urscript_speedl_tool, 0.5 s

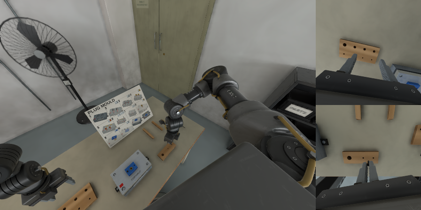R 81 647 333, -1 100 0, 51 0 86, 7. L -416 586 76, 0 100 0, 69 0 73, 65. Base. Camera 734, 0 69 72, 100 0 0

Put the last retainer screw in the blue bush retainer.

speedl(in_tool([0.079, -0.143, -0.047, 0.00, 0.00, -1.70]), a=5) # right
rq_move(255) # right
speedl(in_tool([0.000, 0.000, 0.000, 0.00, 0.00, 0.00]), a=5) # left
rq_move(104) # left
set_base([0.000, 0.000, 0.000])
